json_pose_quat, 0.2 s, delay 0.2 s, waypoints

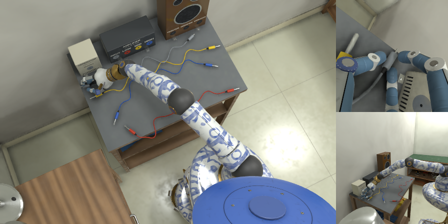R 675 450 20, 22 75 -62, 92 4 38, 22, tips 0 -19 146, 16 10 147, -17 10 147. Base. Camera -1 332 1570, 27 -11 -96, -36 -93 0
{"arm": {"position": [0.675, 0.450, 0.020], "rotation": [0.163, -0.563, -0.703, -0.403], "gripper": 0.022, "thumb": [0.000, -0.019, 0.146], "index": [0.016, 0.010, 0.147], "middle": [-0.017, 0.010, 0.147]}, "base": [0.000, 0.000, 0.000]}

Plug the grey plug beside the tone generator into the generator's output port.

{"arm": {"position": [0.676, 0.450, 0.014], "rotation": [0.162, -0.563, -0.703, -0.403], "gripper": 0.009, "thumb": [0.000, -0.014, 0.145], "index": [0.010, 0.006, 0.145], "middle": [-0.011, 0.006, 0.144]}}
